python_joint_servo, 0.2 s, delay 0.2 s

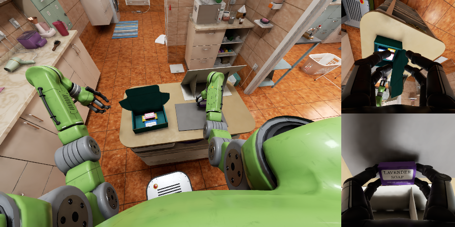R joints 23 26 13 70 135 129 28, 575 -400 909, 10 -1 -99, 13 99 0, 70, tips 19 -44 146, 18 42 147, -18 42 147, -18 -44 147. L joints 17 7 77 35 101 -165 -94, 562 244 1097, 10 -38 -92, 96 27 -1, 29, tips 19 23 146, 18 -23 147, -18 -23 146, -18 23 146. Torso joints 771. Base. Head -14 57. Camera 103 -18 1605, 53 -13 -84, -24 -97 0
right.servo_j([0.404, 0.449, 0.223, 1.227, 2.359, 2.257, 0.491])
right.gripper.move(0.070)
right.move_thumb(0.019, -0.044, 0.146)
right.move_index(0.018, 0.042, 0.147)
right.move_middle(-0.018, 0.042, 0.147)
right.move_ring(-0.018, -0.044, 0.147)
left.servo_j([0.304, 0.129, 1.344, 0.618, 1.766, -2.873, -1.642])
left.gripper.move(0.029)
left.move_thumb(0.019, 0.023, 0.146)
left.move_index(0.018, -0.023, 0.147)
left.move_middle(-0.018, -0.023, 0.146)
left.move_ring(-0.018, 0.023, 0.146)
torso.move(0.771)
base.move(0.000, 0.000, 0.000)
head.move(-0.245, 0.993)

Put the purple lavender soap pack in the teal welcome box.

right.servo_j([0.318, 0.311, 0.456, 1.321, 2.075, 2.631, 0.287])
right.gripper.move(0.055)
right.move_thumb(0.019, -0.036, 0.146)
right.move_index(0.018, 0.028, 0.145)
right.move_middle(-0.018, 0.027, 0.145)
right.move_ring(-0.018, -0.029, 0.145)
left.gripper.move(0.030)
left.move_index(0.018, -0.023, 0.146)
